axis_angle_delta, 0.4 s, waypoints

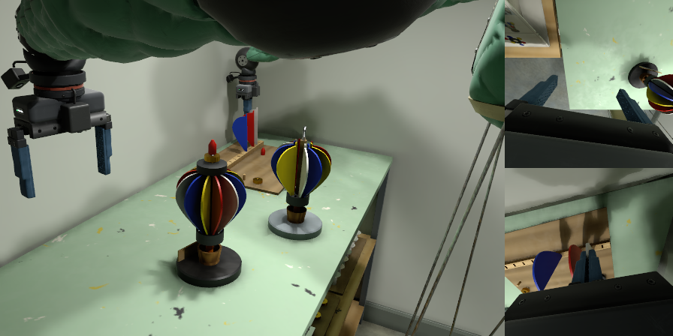R 1006 -372 134, -6 -2 -100, 25 -97 1, 3. L 580 621 291, -1 0 -100, 0 -100 0, 110. Base. Camera 14 948 547, 55 -76 -35, -80 -60 6

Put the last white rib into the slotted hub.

right position: -0.2 -0.3 5.5; rotation: 0.09 0.10 0.99 3.4; gripper: 0.0
left position: 0.0 0.0 0.0; rotation: 0.84 -0.48 0.25 0.1
